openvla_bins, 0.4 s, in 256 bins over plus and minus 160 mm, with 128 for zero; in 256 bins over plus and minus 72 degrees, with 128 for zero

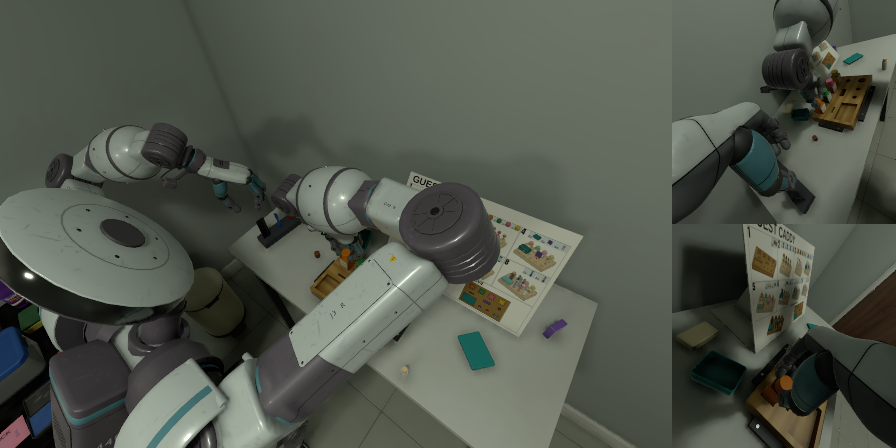R 29 83 908, 13 65 75, 90 25 -36, 17, tips 16 40 152, 34 75 153, 9 79 154. L -260 -56 877, 14 66 74, -96 28 -7, 38, tips 22 -29 153, 33 -87 155, 9 -87 155. Camera 1634, -13 -65 -74

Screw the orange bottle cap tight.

128 128 128 130 139 141 5 129 128 128 128 128 128 128 128 128 128 128 128 128 128 128 81 128 128 128 128 128 128 128 128 128
